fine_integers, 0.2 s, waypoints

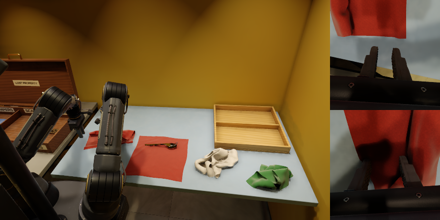R 522 -32 796, 9 1 -100, 99 14 9, 44. L 479 159 861, 0 0 -100, -98 -18 0, 22. Base. Camera -357 -533 1634, 81 18 -56, 17 -98 -7
52245,-3213,79641,20244,23223,1095,4414,47873,15891,86105,24086,-20170,-65,2186,0,0,0

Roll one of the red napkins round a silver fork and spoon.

52579,-3176,79337,20252,23236,1002,4653,47881,15895,86105,24083,-20166,-60,2186,13,13,-1
